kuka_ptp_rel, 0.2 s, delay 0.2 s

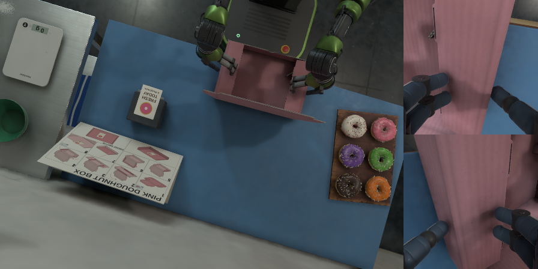R joints 1 -2 106 -4 -94 -86, 492 -156 71, 19 58 -79, -3 81 58, 51, tips 0 -34 146, 12 35 147, -12 33 147. L joints -15 -1 106 -29 -101 -74, 485 142 65, 22 -23 -95, -3 97 -24, 45, tips 0 31 146, 12 -33 146, -12 -29 146. Torso joints 679. Base. Camera 793 -157 1377, -3 -1 -100, -28 96 0

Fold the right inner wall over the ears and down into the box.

R: PTP_REL {A1 -4.21, A2 0.28, A3 -0.94, A4 -6.99, A5 -0.77, A6 2.45}
R: GRIP(49.8)
L: GRIP(40.8)
